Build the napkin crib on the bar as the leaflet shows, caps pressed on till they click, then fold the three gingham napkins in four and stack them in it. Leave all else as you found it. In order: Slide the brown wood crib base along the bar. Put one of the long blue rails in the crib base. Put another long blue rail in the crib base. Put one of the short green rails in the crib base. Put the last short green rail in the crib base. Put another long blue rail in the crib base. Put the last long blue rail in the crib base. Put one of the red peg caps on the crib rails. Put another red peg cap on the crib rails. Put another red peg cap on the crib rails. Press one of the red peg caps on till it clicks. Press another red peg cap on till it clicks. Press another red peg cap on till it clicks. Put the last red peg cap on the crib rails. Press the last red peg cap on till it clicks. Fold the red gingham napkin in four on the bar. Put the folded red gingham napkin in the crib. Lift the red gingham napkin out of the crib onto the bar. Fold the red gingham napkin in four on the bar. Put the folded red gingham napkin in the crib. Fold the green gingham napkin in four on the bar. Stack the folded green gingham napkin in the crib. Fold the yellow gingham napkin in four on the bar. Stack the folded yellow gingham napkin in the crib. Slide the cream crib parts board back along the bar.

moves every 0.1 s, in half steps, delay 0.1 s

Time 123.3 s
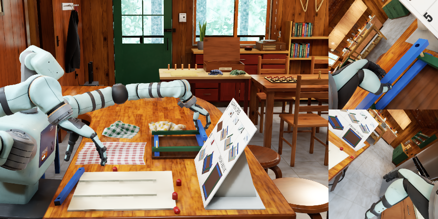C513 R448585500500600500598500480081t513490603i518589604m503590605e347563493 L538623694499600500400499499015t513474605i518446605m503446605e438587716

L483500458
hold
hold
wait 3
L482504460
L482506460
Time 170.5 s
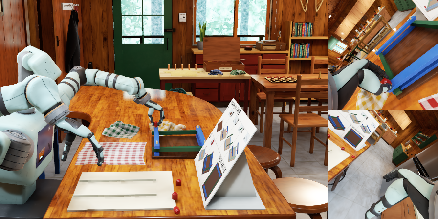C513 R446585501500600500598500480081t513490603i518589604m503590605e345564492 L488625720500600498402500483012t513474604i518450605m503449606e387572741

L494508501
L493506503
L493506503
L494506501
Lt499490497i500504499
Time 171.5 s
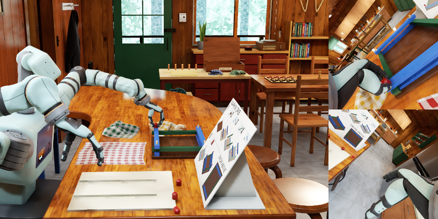C513 R446585501500600500598500480081t513490603i518589604m503590605e346564492 L488626720500600498402500483011t513474604i518452605m503450605e388573741

Lt502473488
L493502503t502472488i499514494m500510496
Lt500479491i498509496m500514494
Lt501488494i498506498m500508497
Lt503498500i499503499m500501500
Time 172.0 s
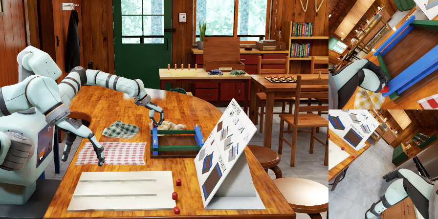C513 R446585501500600500598500480081t513490603i518589604m503590605e345564492 L488627720500600498402500483000t511459599i517458602m503456603e388573741

Lt502512505i502493503m501496502
L492502501t502507505i501499502
L492504501t502505504
L492506501t500500502i500504500m500499501
L494506501t500499500
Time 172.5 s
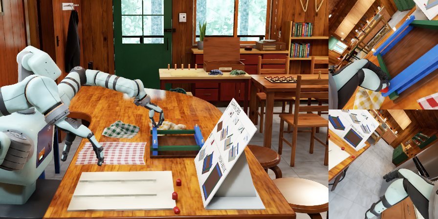C513 R446585501500600500598500480081t513490603i518589604m503590605e345564492 L488627720500600498402500483000t513466604i517455605m504452605e388573741

L494504501t501488495i500509496m500505498
Lt502477489i499515493m500509496
Lt503474486i498518491m500510495
Lt503482492i499514494m500505498
Lt504483492i500515493
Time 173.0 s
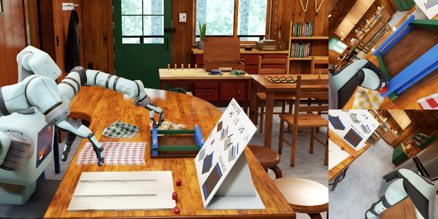C513 R446585501500600500598500480081t513490603i518589604m503590605e345564492 L488628720500600498402500483000t511460602i517457605m503456604e388573741

L493498500t504484492
L495484494t504491495i501509495m500500499
L497464490t503507500i501495499m500492500
L498440486t502519502i501485500m500490500
L497426480t502520502i501483501m500486501
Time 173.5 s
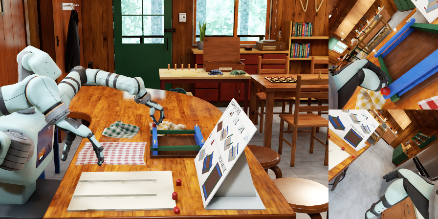C513 R446585501500600500598500480081t513490603i518589604m503590605e345564492 L489622718500600498402500483000t512463602i517454604m503452604e388572741

L498448459500504500500i501488501m500490502
L502478432500510500500
L505494417500512500500i500499500
L506500413500512500500e584460455
L505502415500512500500e586460449
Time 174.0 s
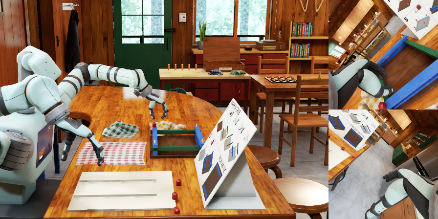C513 R446585501500600500598500480081t513490603i518589604m503590605e345564492 L491613703500600498401500490028t513481604i518440605m503440606e393567738

L504502416500512500500
L502502415500512500500
L502502415500512500500
L504502416500512500500
L506502416500512500500
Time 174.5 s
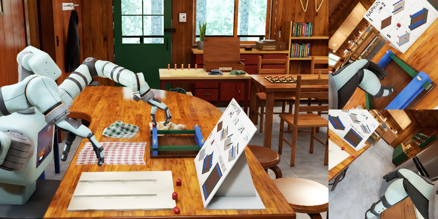C513 R446585501500600500598500480081t513490603i518589604m503590605e345564492 L494613679500600499400500501028t513481604i518440605m503440606e405560730

L506502416500512500500
L504502416500510500500e579484424
L502502418500510500500
L504502416500512500500
L504504416500512500500
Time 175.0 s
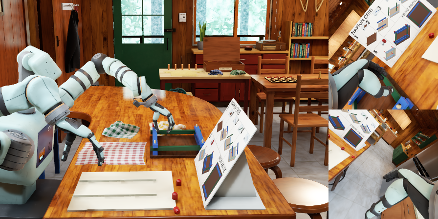C513 R446585501500600500598500480081t513490603i518589604m503590605e345564492 L497614655500600500401500512028t513481604i518440605m503440606e418553716

L505504417498512499500
L507506419498512499500
L511512419500510500500
L513516421500510500500
L515520422498510499500e561536416
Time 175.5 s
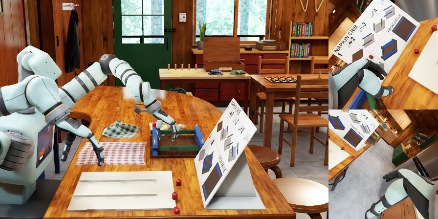C513 R446585501500600500598500480081t513490603i518589604m503590605e345564492 L500616632500600501402500522028t513481604i518440605m503440606e429552700

L515520422498510499500
L515520422498510499500
L513520423498510499500
L515520425498510499500
L515522425498510499500
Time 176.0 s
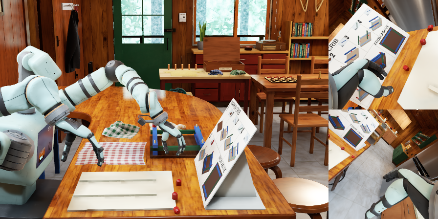C513 R446585501500600500598500480081t513490603i518589604m503590605e345564492 L506621610499600500405499531028t513481604i518440605m503440606e438556681

L511528429500508497500
L505538449500506497500
L499548474
L494542491
L492530497
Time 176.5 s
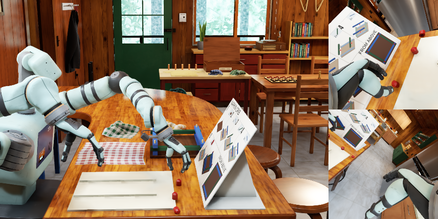C513 R446586500500600500598500480081t513490603i518589604m503590605e345564492 L510631595500600500407499537028t513481604i518440605m503440606e444565667

L491516499
hold
hold
hold
hold
hold
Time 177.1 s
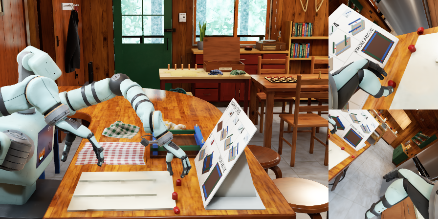C513 R446586501500600500598500480081t513490603i518589604m503590605e345564492 L510634594500600500407500537028t513481604i518440605m503440606e445567666

hold
L494500505
L494498508
hold
hold
L493500503
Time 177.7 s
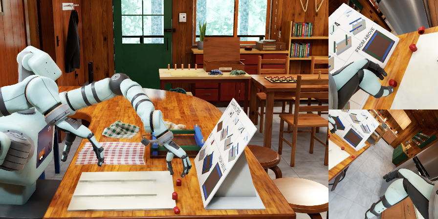C513 R446585501500600500598500480081t513490603i518589604m503590605e345564492 L510634595500600500407500537028t513481604i518440605m503440606e445567666

hold
Lt500499501i500501500m500501500
L493500503500506500500t500496499i500503499m500502499
L493502503500512500500t500499500i500501500m500501500
L493504503500518500500
L493502503501524498500
L492502501501526498500
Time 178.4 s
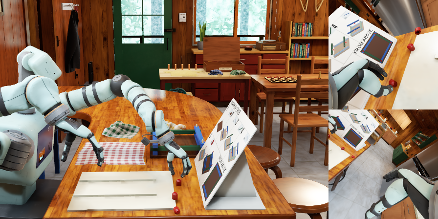C513 R446586501500600500598500480081t513490603i518589604m503590605e345564492 L510634595500600500410500544025t513479604i518442605m503441605e446569668

L490504503500526500500
L489506502500528500500
L487506501500528500500
L484506498500528500500
L482506497500530500500
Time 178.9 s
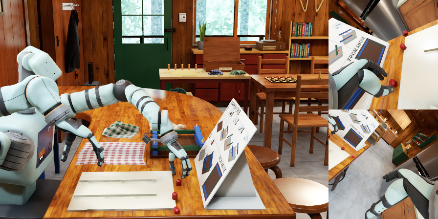C513 R446585501500600500598500480081t513490603i518589604m503590605e345564492 L511635596500600500424500565026t513480604i518441605m503441606e448575673

L481506496500530500500
L479508495500530500500
L477514494500526500500e511560468
L475522494500520500500e511556464
L475524494e510552463
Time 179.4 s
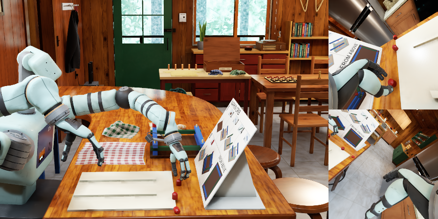C513 R446586501500600500598500480081t513490603i518589604m503590605e345564492 L511637595500600500442500581026t513480604i518441605m503441606e450583675

L475522494
L475516494503506500500
hold
hold
hold
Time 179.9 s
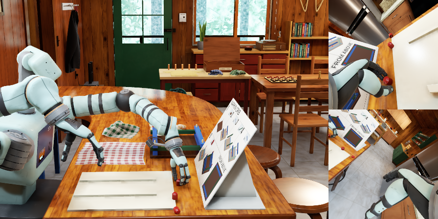C513 R446586501500600500598500480081t513490603i518589604m503590605e345564493 L511641595500600500444500583026t513480604i518441605m503441606e450585675

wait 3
L473502493
L471502492
hold
hold
L474502491500504500500
L471502492
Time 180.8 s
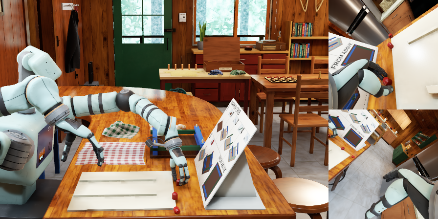C513 R446586501500600500598500480081t513490603i518589604m503590605e345564492 L511641595500600500444500583026t513480604i518441605m503441606e450585675

L473502493
hold
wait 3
Lt500496500i500505500m500506500
L478502496
Li500506500m500506500
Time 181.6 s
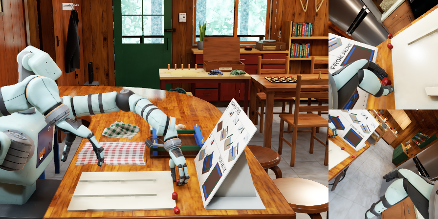C513 R446586501500600500598500480081t513490603i518589604m503590605e345564492 L510641595500600500444500583022t513478604i518444606m503444606e450585675

Lt500496500i500506500m500506499
Li500506500m500506500
Lt499499500i500506500m500506500
Lt500498499i500502499m500501499
Lt500493498i499503498m501501498
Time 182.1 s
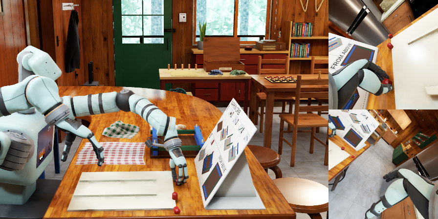C513 R446586501500600500598500480081t513490603i518589604m503590605e345564492 L510641595500600500444500583013t513477605i518451606m503451606e450585675

Lt501488497i499504498m501501498
Lt500491498i500504499
Lt500494499i500502500m500503499
Lt499496499m500505498
Lt499497499
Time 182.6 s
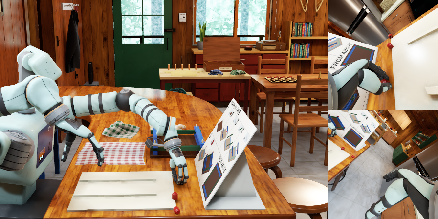C513 R446586501500600500598500480081t513490603i518589604m503590605e345564492 L510642595500600500444500583009t514473604i518453605m503448606e450585675

Lt499496499i500501500m500507498
hold
Li500502499m500505498
hold
hold
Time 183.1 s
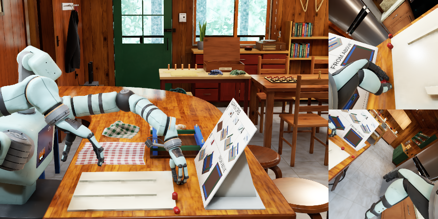C513 R446586501500600500598500480081t513490603i518589604m503590605e345564492 L510642595500600500444500583009t514473604i518455604m503450606e450585675

hold
hold
Li500501500m501504499
Lt500498500i500501500m500501500
Lt500501500i500499500m500499500
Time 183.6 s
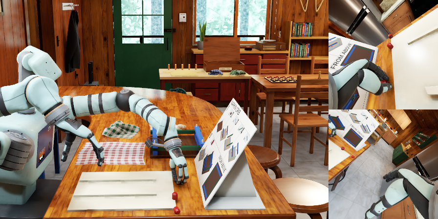C513 R446586501500600500598500480081t513490603i518589604m503590605e345564492 L510642595500600500444500583009t514474604i518456604m503449606e450585675

Li500498500
Lt500502500i500497500m500498499
Lt500503499i500497500m500498499
Lt500505500i500493501m500494500
Li500491501
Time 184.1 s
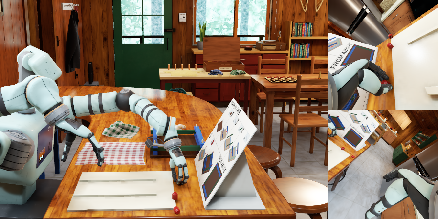C513 R446586501500600500598500480081t513490603i518589604m503590605e345564492 L510642595500600500444500583014t514476604i518453604m503447605e450585675

Lt499502500i500492501
Li500494501
Lt499500500
Li500498500
Lm501500500
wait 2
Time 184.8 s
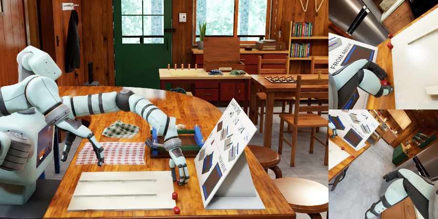C513 R446586501500600500598500480081t513490603i518589604m503590605e345564492 L510642595500600500444500583025t513480604i518442605m504442606e450585675

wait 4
L481502496
L484502498500506500500
L481502499
L480502498
hold
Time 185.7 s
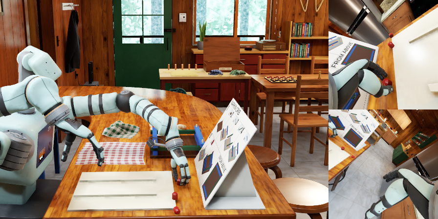C513 R446586501500600500598500480081t513490603i518589604m503590605e345564492 L512642596499600499445500583025t513479604i518442605m504442606e450586675

L475500494503506500500
L473500493
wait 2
Lt500498500i500502500m500504499
Lt500496500i500505500m500506499
Lt500496500
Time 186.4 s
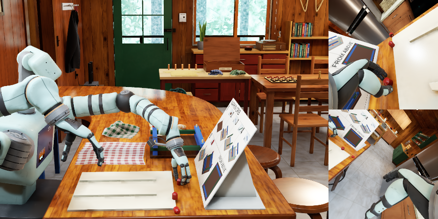C513 R446585501500600500598500480081t513490603i518589604m503590605e345564492 L512641596500600500445500583024t513479604i518442605m504443605e450586675

Lt500496500i500505500m500505500
Lt500496500i500505500m500504500
Lt500501500i500501500m500504500
Lm500504500
Lt500499500i500501500m500500501
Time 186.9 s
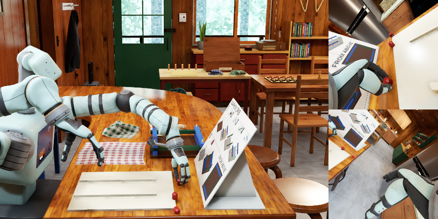C513 R446586501500600500598500480081t513490603i518589604m503590605e345564492 L512641596500600500445500583014t513476605i518448606m504450605e450586675

Lt501493499i500505499m500499500
Lt501491498m500499499
Lt500495499m500500499
Lm500501500
hold
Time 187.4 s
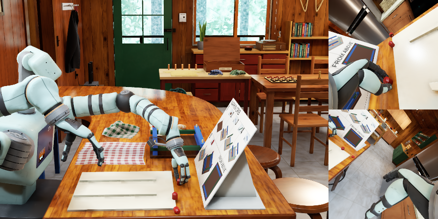C513 R446586501500600500598500480081t513490603i518589604m503590605e345564492 L512641596500600500445500583013t513474604i518448606m504450605e450586675

Lm500501500
hold
L471500492
L471482492
L470460493
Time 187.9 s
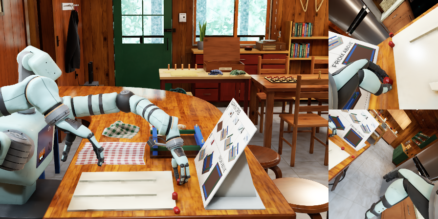C513 R446586501500600500598500480081t513490603i518589604m503590605e345564492 L512641596500600500445500583013t512475604i518448606m504451605e450586675

L468440499500504500500
L467430511502500501500
L472442539502492501500e497486500
L475462566503484500500
L479474581503478500500t501494498i499506498m500501499
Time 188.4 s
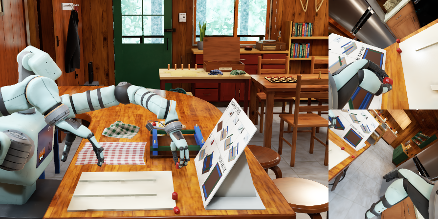C513 R446586500500600500598500480081t513490603i518589604m503590605e345564493 L511626601499600500440500580013t512475604i518448606m504451605e448577680

L482480583500476500500
L485480583500476500500t501493498i500507498m500502499
L486480584503476500500t501492498i500507498
L486480584503476500500
L488478585502476501500e492500519
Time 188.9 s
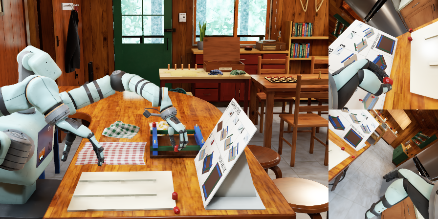C513 R446585501500600500598500480081t513490603i518589604m503590605e345564492 L510619625501600499423501563012t512475604i518449605m504452604e440568699

L491478587502474501500e493504517
L494478587502474501500e496512516
L503486588502474501500e501514508
L513494588502472501500
L518496587501472498500
